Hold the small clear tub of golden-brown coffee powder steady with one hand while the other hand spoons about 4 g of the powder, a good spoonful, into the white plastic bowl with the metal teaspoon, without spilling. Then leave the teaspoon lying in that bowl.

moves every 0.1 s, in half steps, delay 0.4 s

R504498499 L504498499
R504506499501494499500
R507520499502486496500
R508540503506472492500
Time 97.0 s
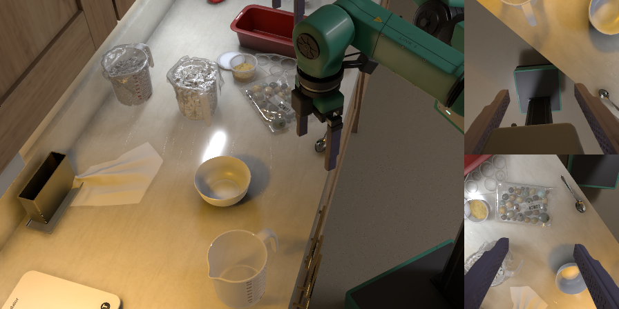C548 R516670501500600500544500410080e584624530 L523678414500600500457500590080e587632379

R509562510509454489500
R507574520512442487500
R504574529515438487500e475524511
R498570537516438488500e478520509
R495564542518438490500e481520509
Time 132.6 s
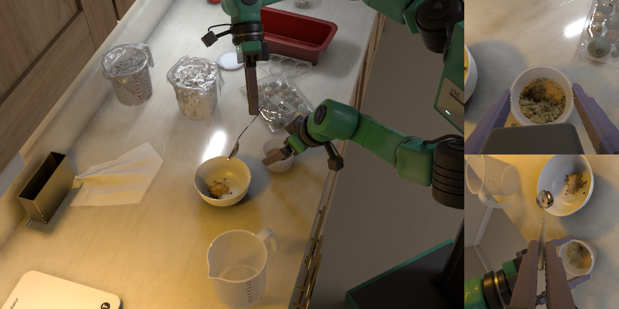C548 R497703463504576435481564574007e557668536 L508736466456580540567500574071e575661384

R536494565519444531500e535484522
R539494572519444531500e548488527
R539496575519442531500
R534500566520444528500
R517518519520456517500
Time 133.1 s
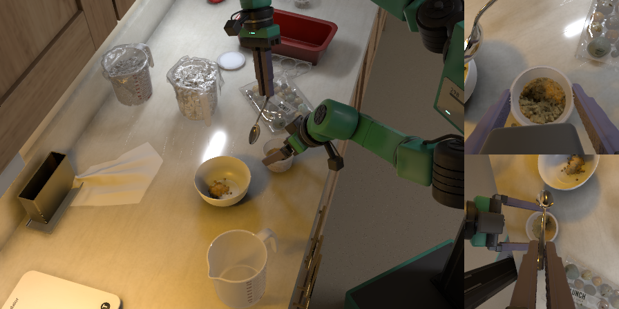C548 R504702477507590456429535560007e561665539 L508736466456580540567500574071e575661384

R498536467522470507500
R489542448520482501500
R489540454514490501500
R499540472
R508540488
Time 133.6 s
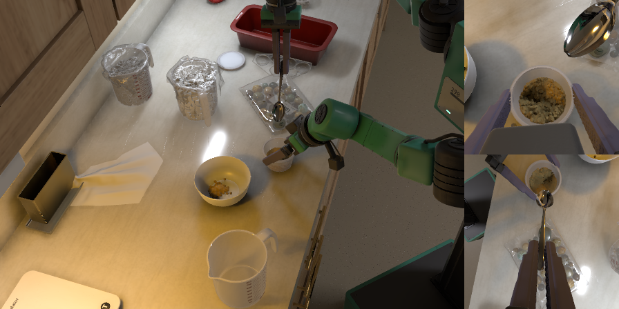C548 R513702495498597475402503518007e573662544 L508735467456580540567500574071e575661384

R509536492500500500500
R505532490500500500500
R501526486
R501522486497500500500
R502520487490500501500
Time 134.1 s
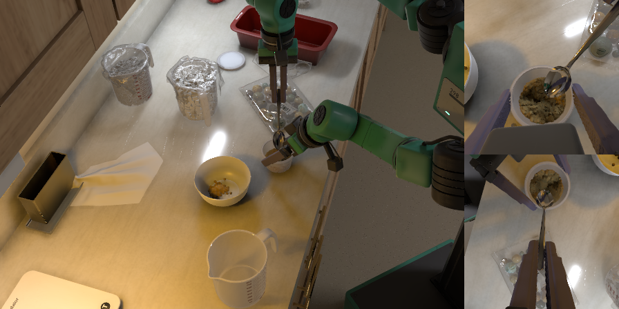C548 R511715485500599488400500506007e564665540 L508736466456580540567500574071e575661384

R504516489480500502500
R505514493476500503500
R504512499473500503500
R503506503472500501500
R502504509472500501500
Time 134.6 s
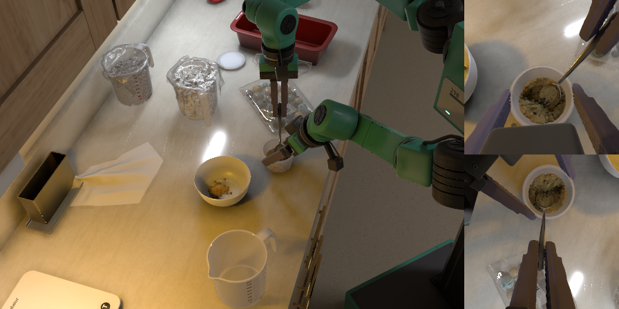C548 R511723482500599485400501506007e564665540 L508736466456580540567500574071e575661384

R504504510473500503500
R502502511473500503500
R502500511473500503500
R503500513472500501500
R505500512472500501500
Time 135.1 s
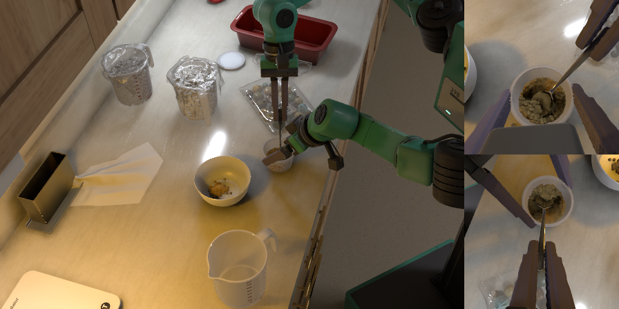C548 R511726482499592461400501505007e573662544 L508736466456580540567500574071e575661384

R504500510473500503500
R502498509474500501500
R504498507474500501500e505520503
R504498504473500503500e504518502
R503498503473500503500
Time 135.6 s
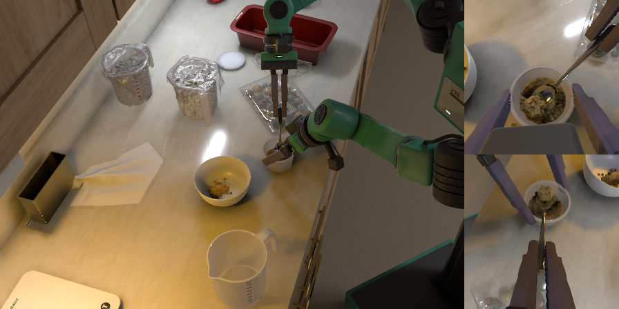C548 R511727486497578438400501505007e579661546 L508736466456580540567500574071e575661384

R503498503474500501500
R501496501476500503500
R503498500481500503500
R503498500490500501500
R503498500494500500500
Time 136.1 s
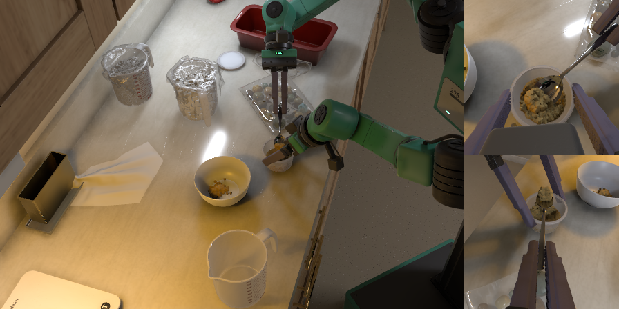C548 R511727488496562422400500505007e581664546 L508736466456580540567500574071e575661384

R504498499
hold
hold
hold
hold
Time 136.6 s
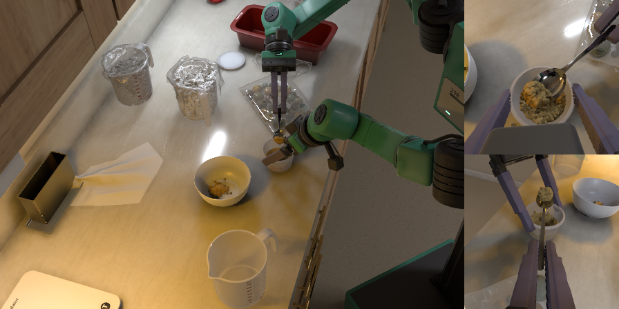C548 R511727489496547412400500505007e580666546 L508736466456580540567500574071e575661384

R505494506500504500500
R509488513500506500500
R513482523500510500500
R510478526501516499500
R483480496500520500500
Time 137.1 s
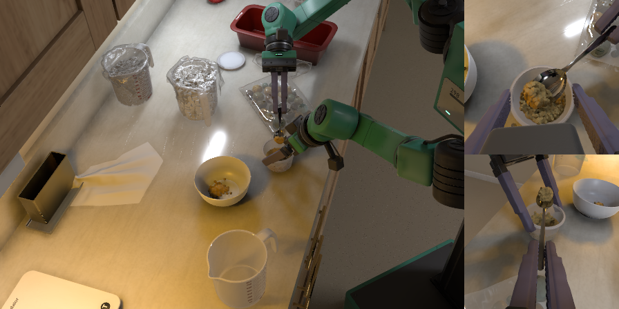C548 R511727488496547412400500505007e580666546 L508736466456580540567500574071e575661384

R454484458500520500500
R438490432501518499500
R434496422503518500500
R434496419503520500500
R438494421504522499500 Le500492506
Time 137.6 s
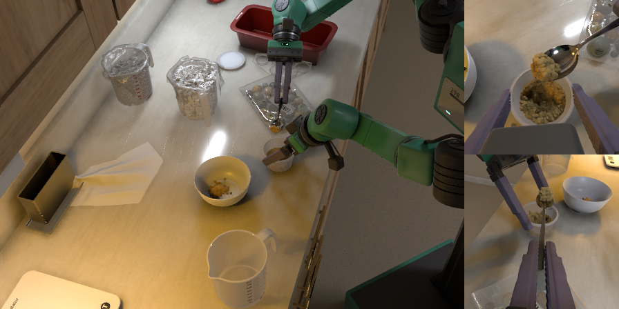C548 R512723493487548413401501516007e587664547 L508735467456580540567500574071e575661384

R448496432511520498500
R459496445519514494500
R477500467525508492500
R494504487528504486500
R505504493530508474500
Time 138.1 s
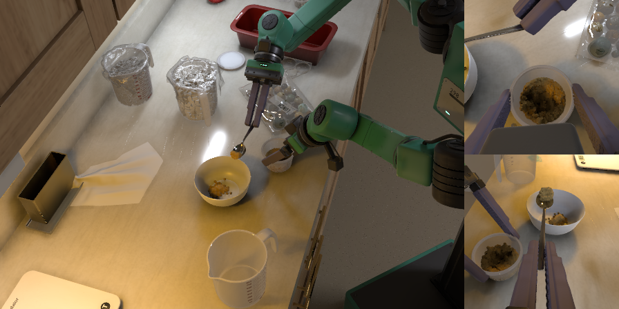C548 R495722474473550418405502533007e575666545 L508736466456580540567500574071e575660385

R506502495531516459500
R509500495520528450500
R510496491506536447500
R515492487499538448500
R515492487496540447500
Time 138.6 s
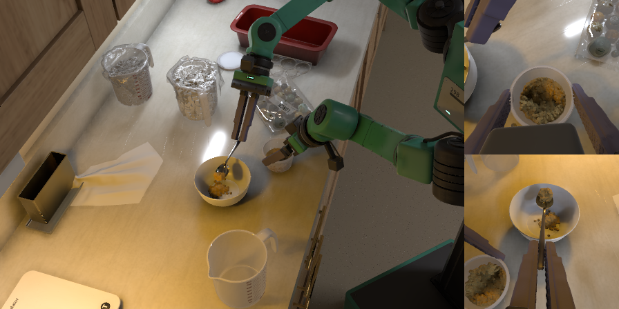C548 R487722464472571435410504543007e564667541 L508736466456580540567500574071e575660385

R515492487489542451500
R514492485483542456500
R512492487477544459500
R509492486474546462500
R511494488473546463500
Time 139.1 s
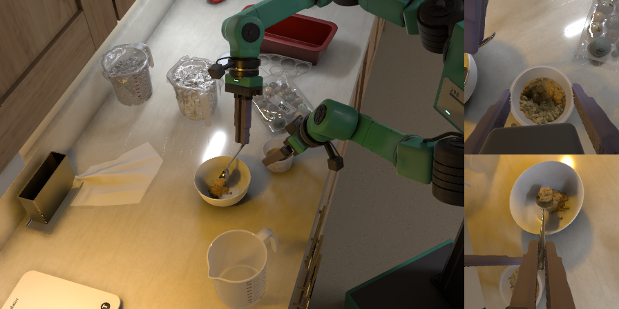C548 R489722461494584446439540569007e554671534 L508736466456580540567500574071e575660385

R511492488473546463500
R508492488473548463500
R506492489473548463500
R506492489471546464500
R506494489472544466500
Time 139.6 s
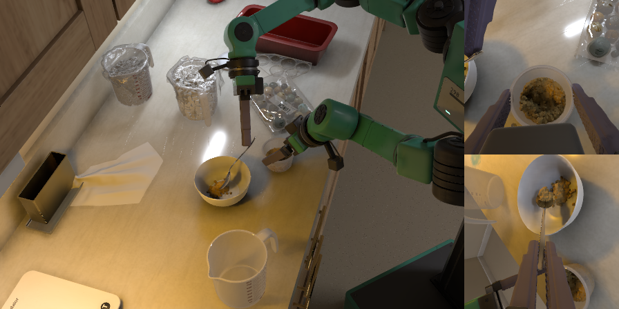C548 R492721458499571430492570571007e556671535 L508736466456580540567500574071e575660385

R503494492478536472500
R503496495484526479500
R503498497494514490500
hold
R504496499500500500500
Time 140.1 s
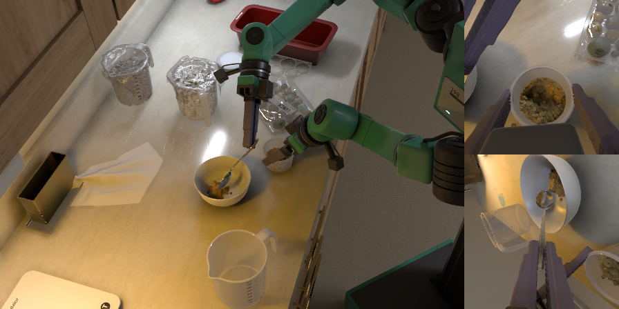C548 R493719455486553416546578542007e563668540 L508736466456580540567500574071e575660385

hold
hold
hold
hold
hold
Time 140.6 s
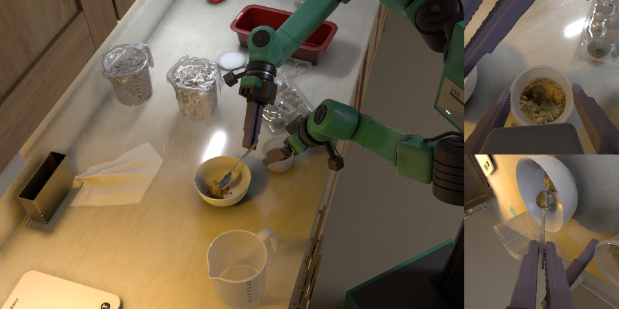C548 R493719455481549415558576530007e565667541 L508736466456580540567500574071e575660385

R501498499505490509500
R500500500512478516500
R498502504517466525500
R497502505523456533500
R498502507526452536500
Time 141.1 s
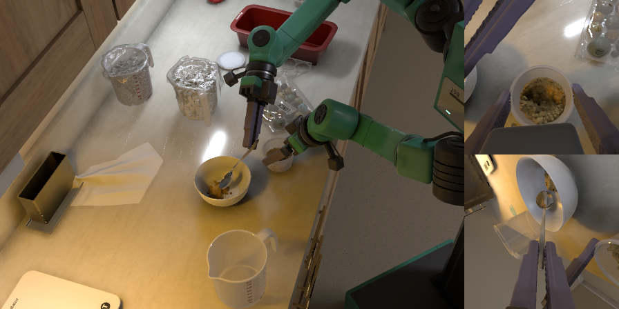C548 R493719455481549415558576530007e565667541 L508736466456580540567500574071e575660385

R498502507526452536500
R498502507525452534500
R497502508525452534500
R494502508525454537500
R494502508525454537500
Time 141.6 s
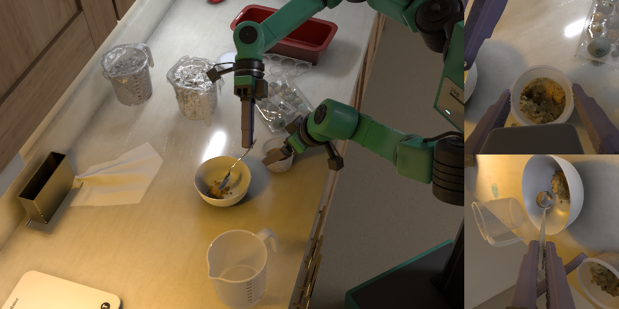C548 R492719456495560420523578558007e558671537 L508736466456580540567500574071e575660385

R494502508526452536500
R492502509526452536500
R492502509525452534500
R492500509525452534500
R491500511523456535500
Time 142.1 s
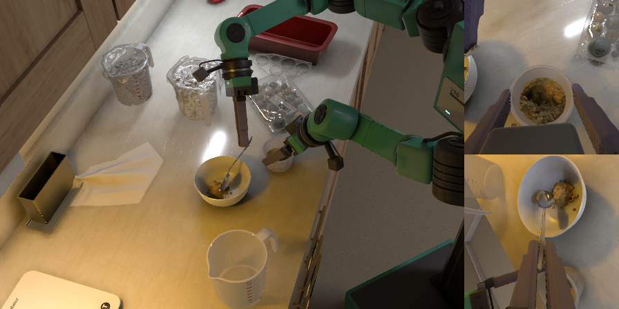C548 R490721458504576435473563573007e551673531 L508736466456580540567500574071e575660385

R493502507521460532500
R497508503515472526500
R500512500507482520500
R501514499505488517500
R501512499503490516500
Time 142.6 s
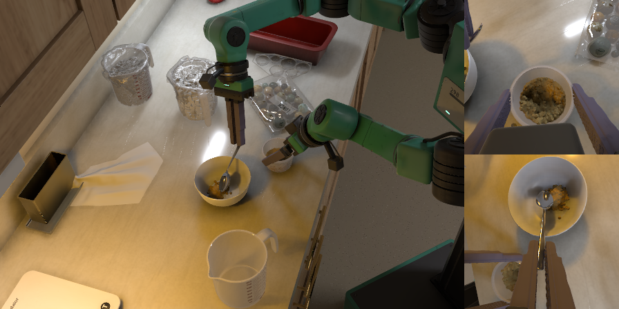C548 R487722461500591459422525558007e546672526 L508736466456580540567500574071e575660385

R503508500502492511500
R504504499501496507500
hold
hold
hold
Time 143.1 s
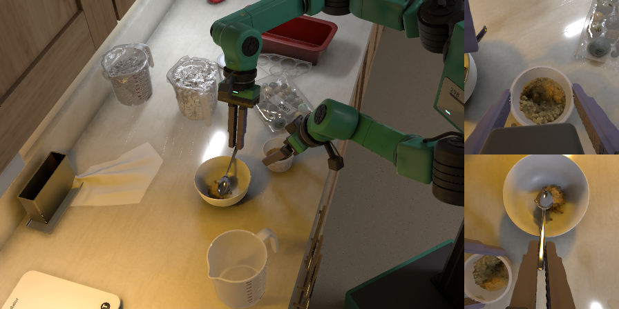C548 R485725462488593467410504543007e548672528 L508736466456580540567500574071e575660385

hold
hold
hold
hold
hold
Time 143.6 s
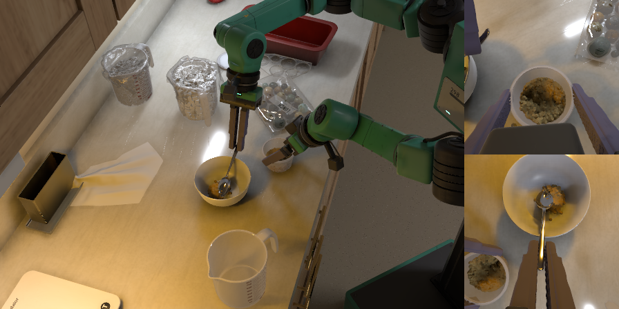C548 R486726462485593467409501541007e549672529 L508736466456580540567500574071e575660385

hold
hold
hold
hold
R501498499501498501500
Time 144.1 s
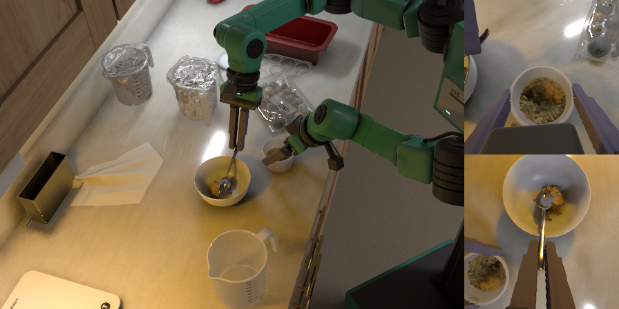C548 R486726462486593467409501541007e549672529 L508736466456580540567500574071e575660385

hold
R503498500500500500500
hold
hold
hold
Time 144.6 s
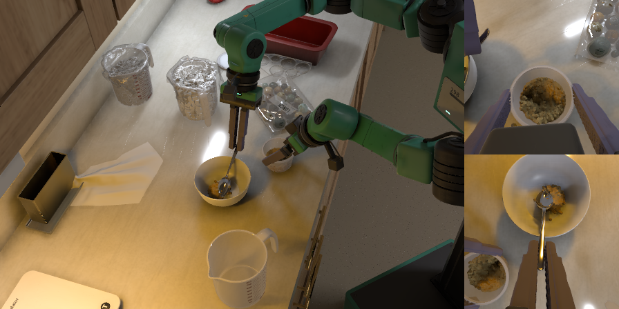C548 R485726462485593467409500541007e549672529 L508736466456580540567500574071e575660385

R503498497500500500540 L503498500501500501510
R503498497500500500540
R504498499500500500540
R503498500500500500540
R503498500501500501532
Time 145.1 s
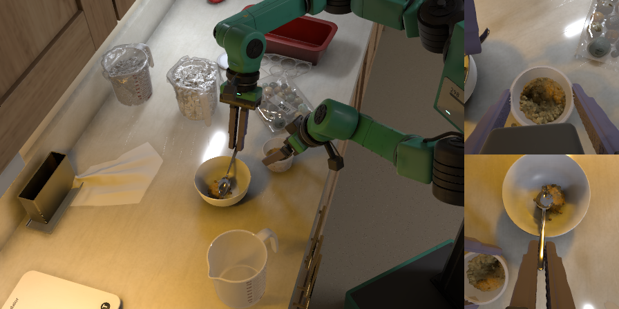C548 R485726462486593467409500541007e549672529 L508736466456580540567500574071e575660385

hold
R501498499500500500500
hold
R504498499
R506496500
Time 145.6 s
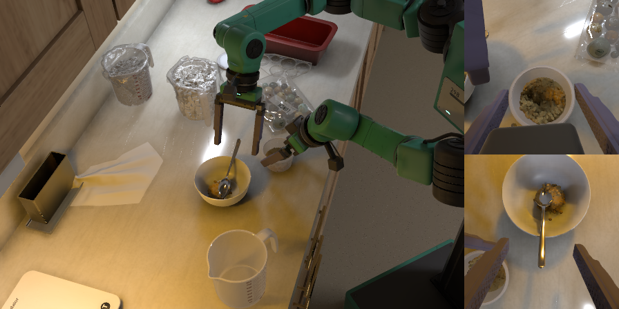C548 R486726462486593467409500541079e549672529 L508736467455580541567500574080e575660385

R505492503
R506484510 L510488494
R509476516 L518474487
R519470518499502501500 L531456472
R529468520496502504500 L546444459
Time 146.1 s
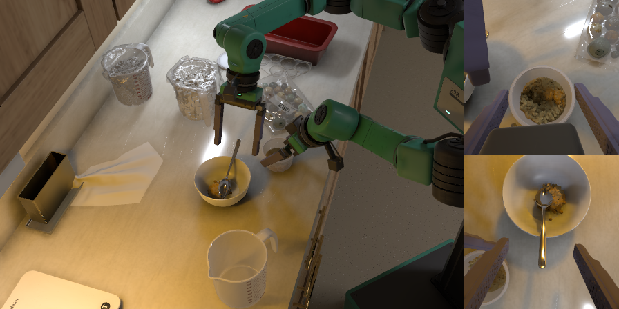C548 R486726462486593467409500541079e549672529 L508736467455580541567500574080e575660385

R537476518490504506500 L557440450
R546486510485508508500 L564444446e541450437
R548496503484510509500 L564448446
R548502500482510510500 L561452446500500497500
R547508499481510509500e566482530 L549462456
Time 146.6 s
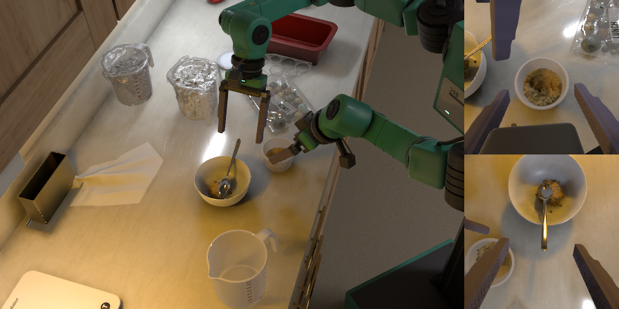C548 R489720466484593466409500542079e554669534 L514727461455579541567500574080e578654376

R547512499481508509500e567484524 L533476471
R544516498482508510500e560488516 L518488484
R543520500484508509500
R534516499487506506500
R523510499491504505500 L503500500
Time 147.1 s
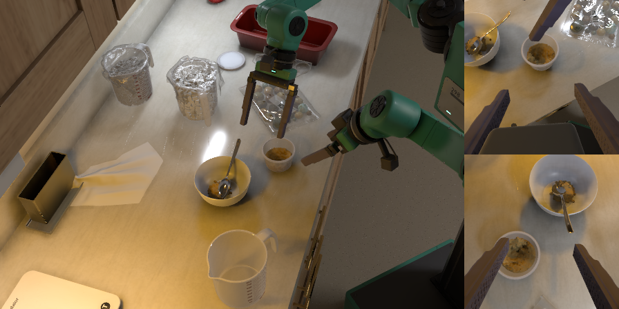C548 R501720468472584454413499550079e571663543 L530714447455579541567500574080e590644360

R513504497
hold
R504500499499500499500
hold
hold
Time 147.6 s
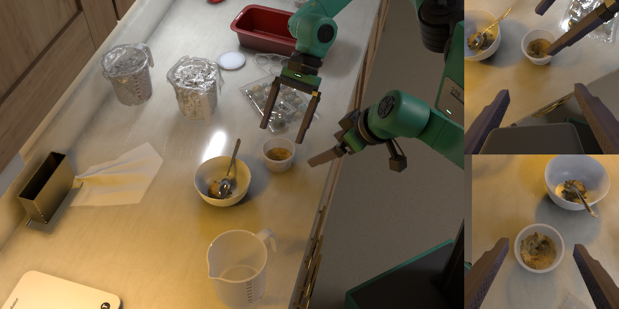C548 R510724468462575445417499556079e585660547 L532712445456580541567499574080e592642358

hold
hold
hold
L504498499
hold
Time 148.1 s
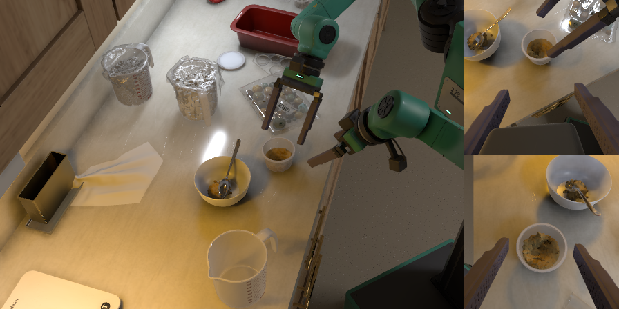C548 R511725467463574445417500556079e586660547 L532712445456580541567499574080e592642358

hold
R501508499
R501518499
R499528496
R496536493501500501500
R494536487
